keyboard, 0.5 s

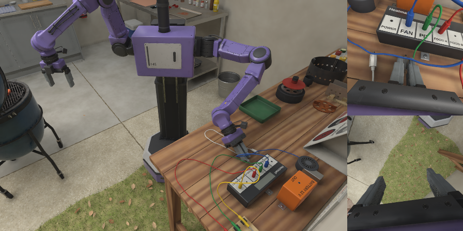R -566 547 892, 0 100 0, 99 0 -12, 94. L 295 773 601, 49 61 -62, -78 0 -62, 13. Base. Camera 1644, -2 65 76, 100 3 0

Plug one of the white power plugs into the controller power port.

L> a22 r21 w28 k1 q2 j4 x13
